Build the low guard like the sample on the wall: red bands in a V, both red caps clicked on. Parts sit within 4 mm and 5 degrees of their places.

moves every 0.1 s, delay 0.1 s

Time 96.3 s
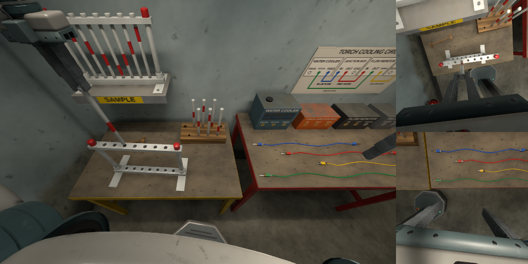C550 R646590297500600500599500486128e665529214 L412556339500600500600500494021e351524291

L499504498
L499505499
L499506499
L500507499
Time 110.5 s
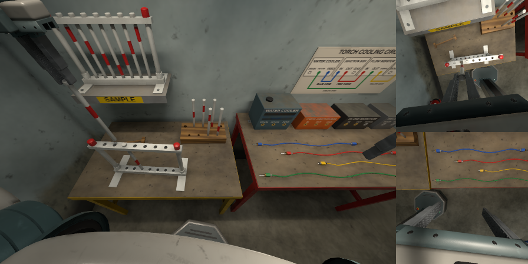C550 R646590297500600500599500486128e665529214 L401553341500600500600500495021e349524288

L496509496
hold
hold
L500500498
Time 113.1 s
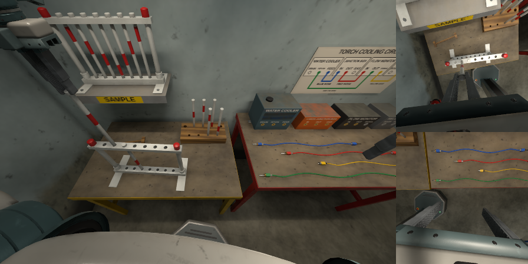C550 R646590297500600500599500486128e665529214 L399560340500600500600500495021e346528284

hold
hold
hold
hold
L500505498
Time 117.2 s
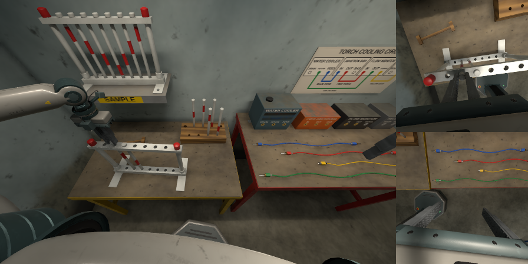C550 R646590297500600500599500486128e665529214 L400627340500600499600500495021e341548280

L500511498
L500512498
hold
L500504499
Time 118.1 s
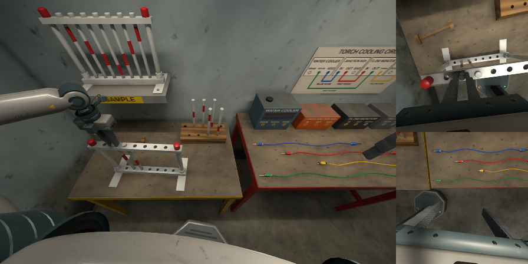C550 R646590297500600500599500486128e665529214 L400631340500600499600500495021e342549281

hold
hold
hold
hold
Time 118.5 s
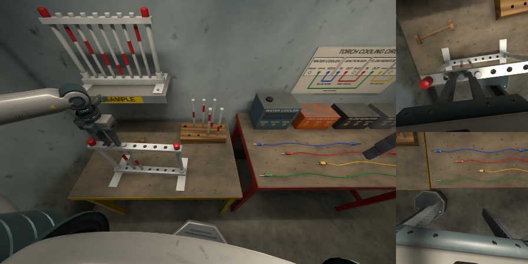C550 R646590297500600500599500486128e665529214 L400632340500600499600500495037e342549281

hold
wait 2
L499493499
L500487499e500494499
L502480501
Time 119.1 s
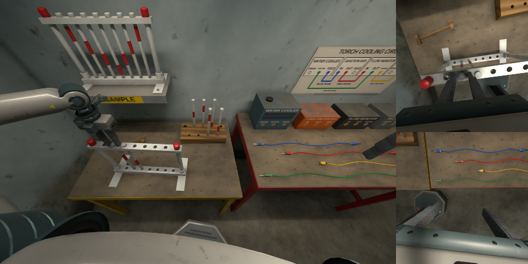C550 R646590297500600500599500486128e665529214 L400631340500600499600500495037e342549281

L507477504
L518475512499500500500
L529474521498500500500
L541474530497499501500
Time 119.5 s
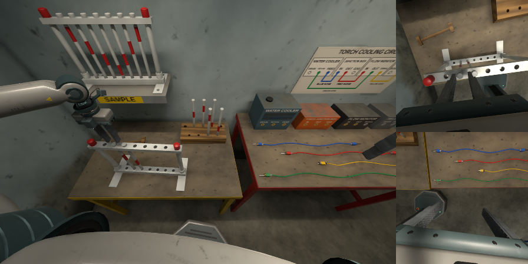C550 R646590297500600500599500486128e665529214 L403624342500600499600500495037e342546282

L549475536497499501503
L555478539496499500500e544470565
L558480540496499500500
L559483540496499500500
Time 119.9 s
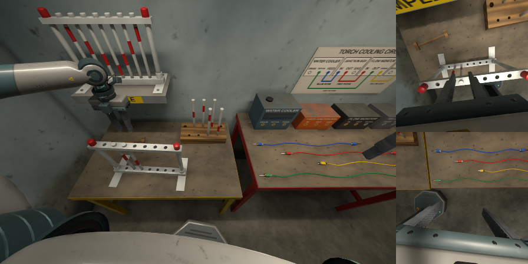C550 R646590297500600500599500486128e665529214 L418617353499600494600500496040e352539300

L560487540497499500500
L561490540497499500500
L561493540
L561493540498500499500e561492547
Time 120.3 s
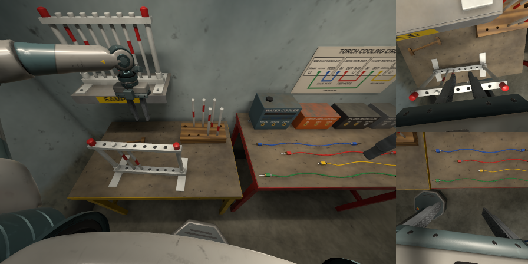C550 R646589297500600500599500486128e664529214 L436613366499599490600501497040e369532318

L561493540499500499503e563493543
L560491541
L560491542
L557490545
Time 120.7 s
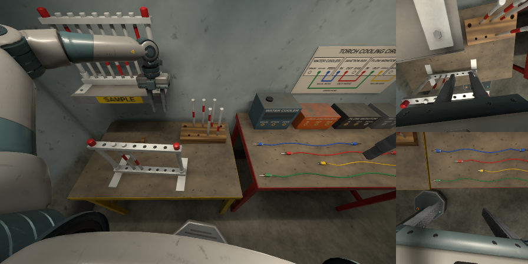C550 R646590297500600500599500486128e664529214 L458610381499599488600500497043e393529335

L555491548
L551495552
L548498555503500500500
L543506558505501500500e578516521
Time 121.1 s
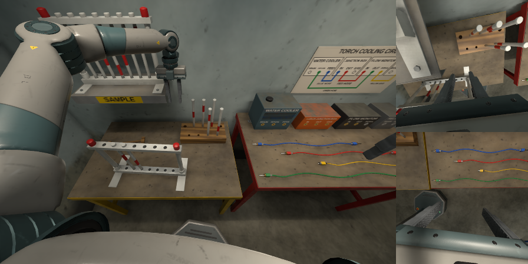C550 R646590297500600500599500486128e664529214 L473608394500599488600500497043e409530342

L540511559507501500500e578519516
L535518557508502500500
L531521555508502500500
L525524547508502500500
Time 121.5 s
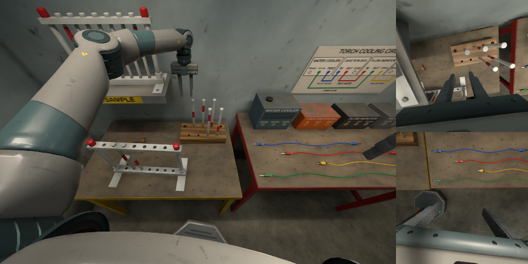C550 R646590297500600500599500486128e664530213 L486612413499600493600500496043e433536348

L520525539507501500500
L512524526506501500500
L505521514
L500514506
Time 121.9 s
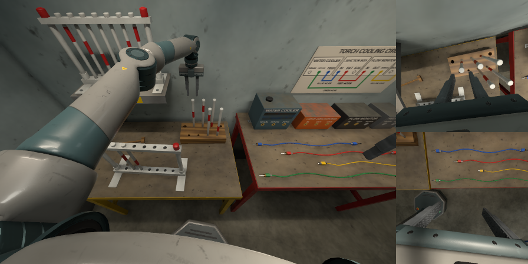C550 R646590297500600500599500485128e664530213 L492620424500600498600500494043e454546348

L498508501
hold
hold
hold
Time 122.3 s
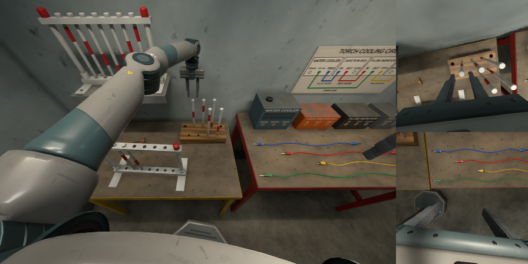C550 R646590297500600500599500486128e664530213 L493623426500600500600500494043e458549348

hold
hold
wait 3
L497499496
L496498496
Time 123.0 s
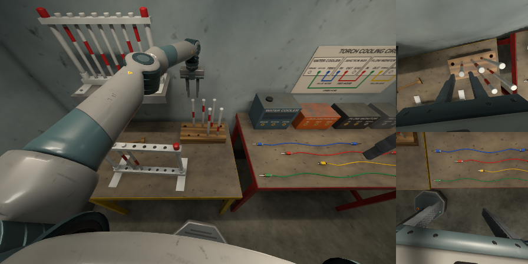C550 R646590297500600500599500486128e664530213 L493623426500600500600500494043e457549348

L496498496
hold
hold
hold
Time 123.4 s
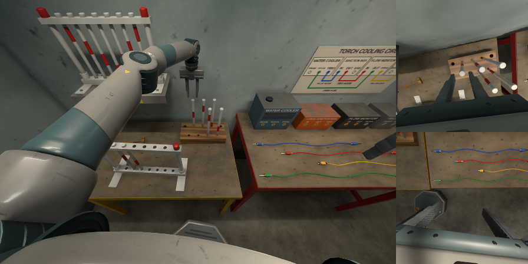C550 R646590297500600500599500486128e664530213 L492623426499600500600501494043e455548348

hold
L499503497
L499508497500500500496
L499515497
L499520497500500500495
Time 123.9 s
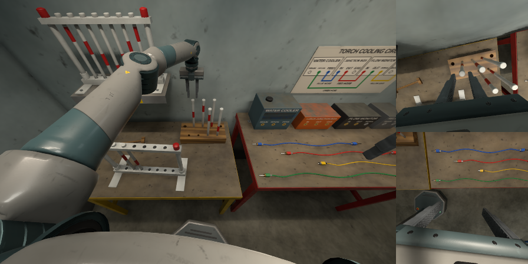C550 R646590297500600500599500486128e664530213 L492624425499600500600501494039e455549348

L498520497
L498517497
L498510498
hold
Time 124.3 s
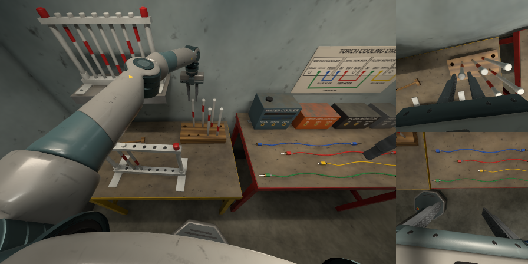C550 R646590297500600500599500486128e664530213 L492630425499600500600501494034e456553348

hold
L498500497500500499466
L498499497
hold
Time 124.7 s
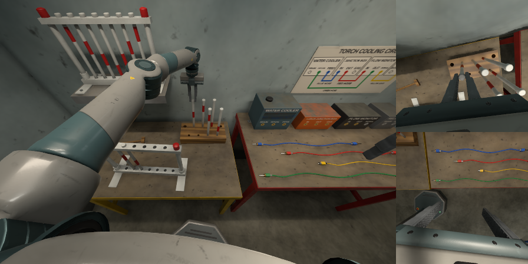C550 R646590297500600500599500486128e664530213 L492631426500600500600500494021e457554348

hold
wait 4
L498494497
L498486497
L498471498
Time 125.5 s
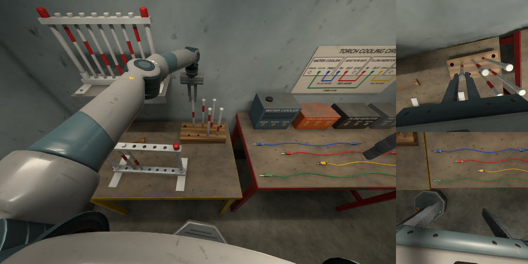C550 R646590297500600500599500486128e664530213 L492631425500600500600500494021e456553348

L498456497
L497442494
L495434490
L490432480
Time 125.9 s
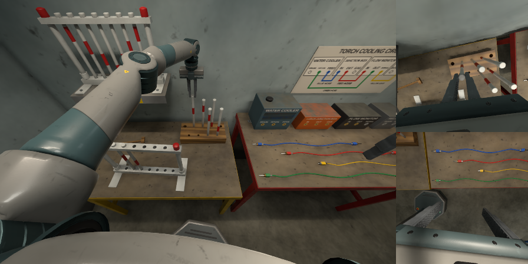C550 R646590297500600500599500486128e664530213 L492621425500600500600500494021e454547348

L485434471500499500500
L480438461e444449492
L477442455
L475445451500499499500
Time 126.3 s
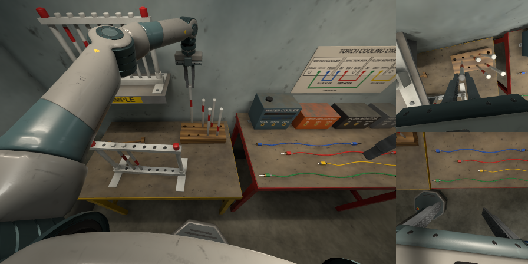C550 R646590297500600500599500486128e664530213 L489600419499600501600501495021e440532347

L475448449
L474451446499499500500
L474454444
L472457443
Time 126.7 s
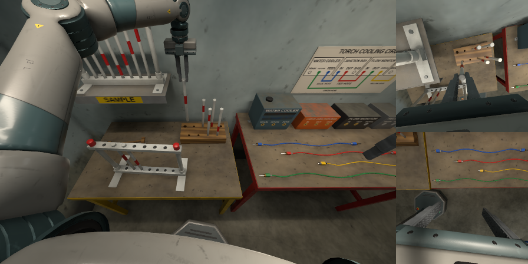C550 R646590297500600500599500486128e664530213 L481582402500600501600500496021e418515340

L472458442e454473474
L471458441e456474472
L472458441499499499500e459475471
L473457442e462477471
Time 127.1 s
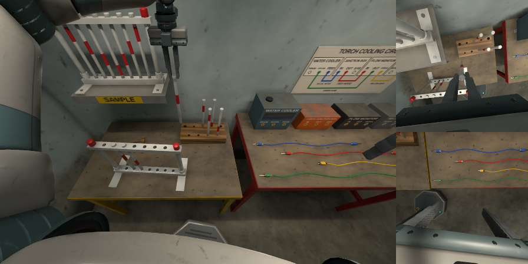C550 R646590297500600500599500486128e664530213 L474571387500600501600501496021e406509334

L473456443e464479470
L473458443e466481470
L471463441499501500500e465485469
L469472438e462491468
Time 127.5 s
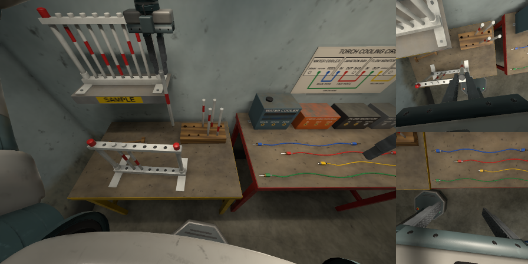C550 R646590297500600500599500486128e664530214 L465556367500600501600500497021e390500321

L467481435e460496467
L467491435499501500500e459501467
L469498439e462505470
L474505450499501500500e469508476
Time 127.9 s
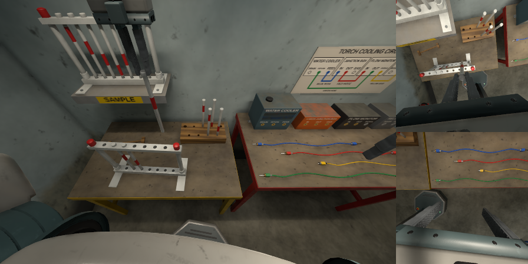C550 R646590297500600500599500486128e664530214 L456551350500600501600500496021e380499313

L481510463e477510484
L489514477e485510492
L494515488e493508498
L498511495
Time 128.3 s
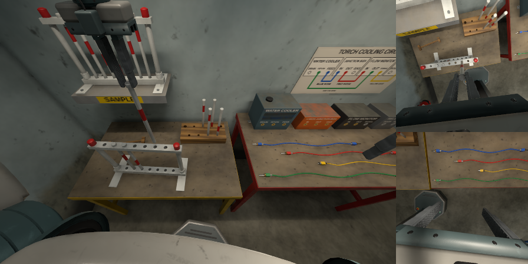C550 R646590297500600500599500486128e665529214 L450553337500600501600500495021e372502307

hold
L499501498
hold
hold
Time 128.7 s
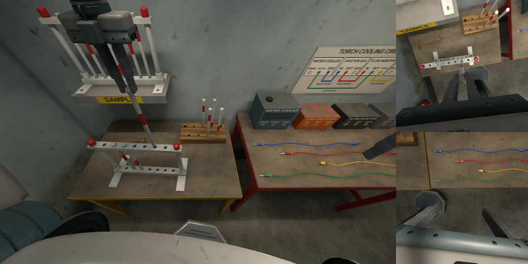C550 R646590297500600500599500486128e664529214 L449556336500600500600500495021e371503306

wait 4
L500500500
L500500501
hold
L499499500
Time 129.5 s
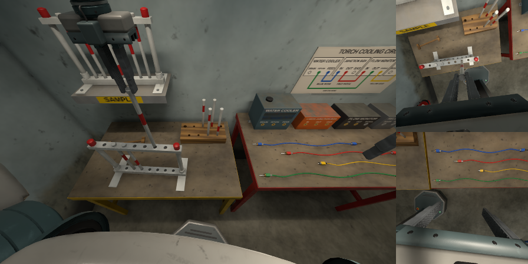C550 R646590297500600500599500486128e665529214 L449556336500600500600500495021e371503307

hold
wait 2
L498500498
L498502498
L498504498
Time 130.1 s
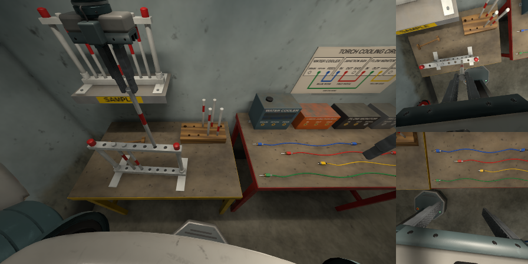C550 R646590297500600500599500486128e664529214 L449556337500600500600500495021e371503307

L498505498
L498506499
L499506499
L499506499
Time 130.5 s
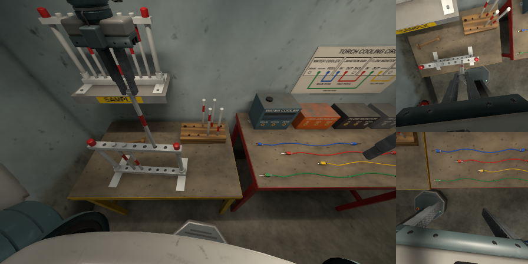C550 R646590297500600500599500486128e664529214 L449558336500600500600500495021e370504307

L499506499
L499506498
L499505498
hold
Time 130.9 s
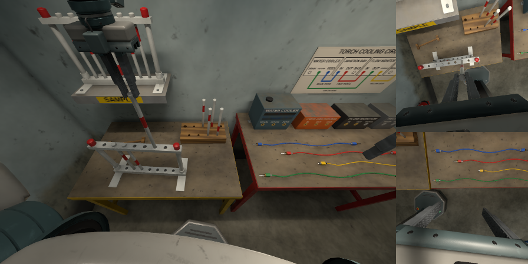C550 R646590297500600500599500486128e664529214 L449561336500600500600500495021e370505307

hold
hold
hold
L499505499
L499513499
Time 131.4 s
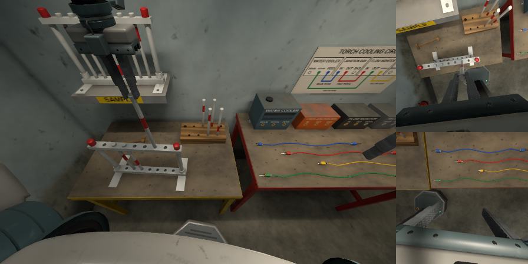C550 R646590297500600500599500486128e664529214 L449561336500600500600500495021e370506307

L499528500e498511505
L499542500e497516507
L499556501e497522510
L499566501499500500500e497527513
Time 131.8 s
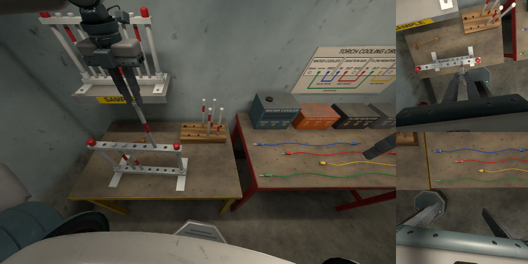C550 R646590297500600500599500486128e664529214 L449570337500600500600500495021e369508309

L499572500e498531515
L500574500e499533516
L500574499e500534516
L499573499e502534516
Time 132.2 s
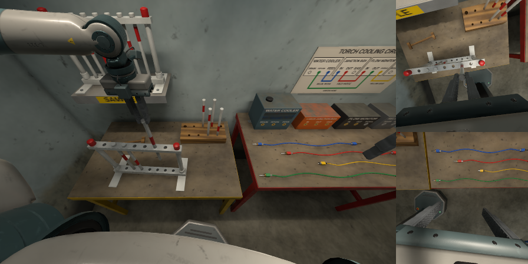C550 R646590297500600500599500486128e665529214 L449593337500600499600500495021e368517313

L499569498e503532515
L499562498e502529513
L499548498
L499534498
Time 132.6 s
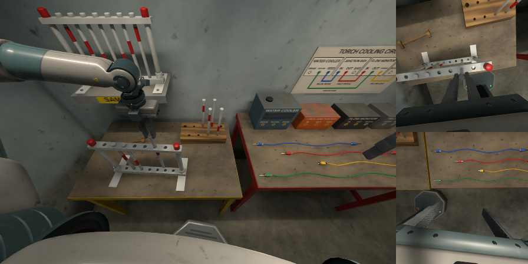C550 R646590297500600500599500486128e665529214 L449615337500600499600500495021e369527317

L499519498
hold
hold
hold
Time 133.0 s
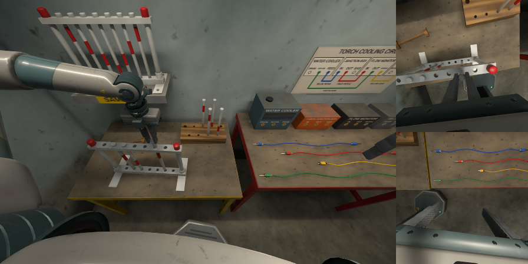C550 R646590297500600500599500486128e665530214 L449621337500600500600500495021e369532319

hold
L499503499
L499507499
L499512499
L499515499
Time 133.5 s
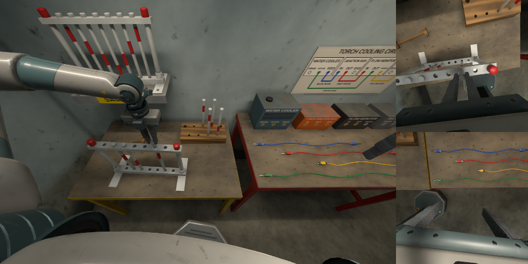C550 R646590297500600500599500486128e664529214 L449623337500600499600500495021e369533320

L499518499
L499519499
L499517499
L499514499
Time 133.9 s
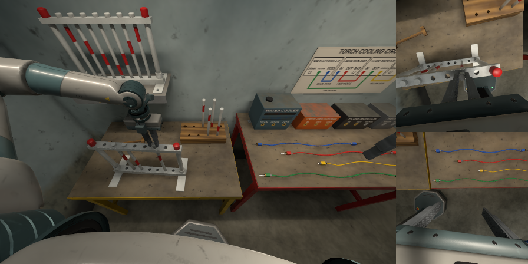C550 R646590297500600500599500486128e664529214 L449629337500600500600500495021e370536320

hold
L500504499
hold
hold
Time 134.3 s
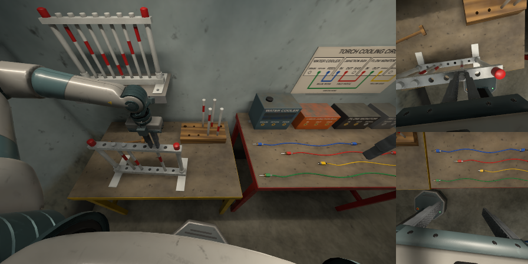C550 R646590297500600500599500486128e665529214 L449632337500600499600500495021e370538321

hold
L499500499500501500516
hold
hold
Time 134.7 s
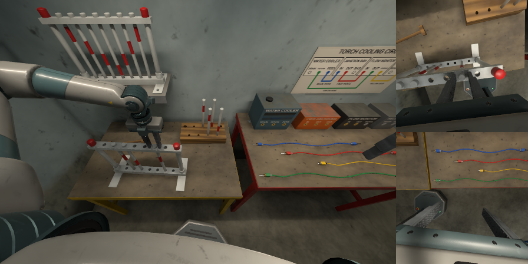C550 R646590297500600500599500486128e664530214 L449632337500600499600500495037e370538321

hold
hold
hold
L499493499e499494499
L500487499e500492499
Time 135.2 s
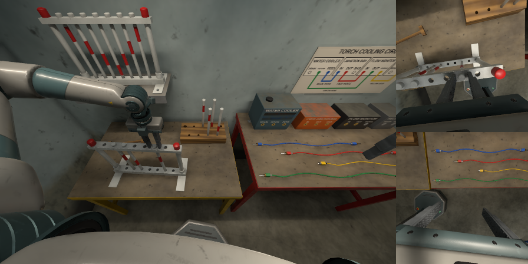C550 R646590297500600500599500486128e664529214 L449632337499600499600501494037e370538321

L502479502e501487499
L506475506500499500500e505486502
L516471516e516482510
L527470526500499500503e527480518
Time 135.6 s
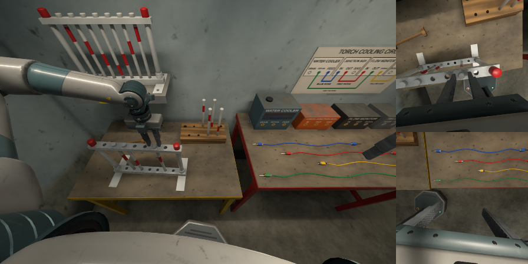C550 R646590297500600500599500486128e665530214 L450627338500600500600500494037e371535321

L537471537e539480526
L545473543500499500500e547482530
L549478547499499500500e553486532
L552483549e557491532
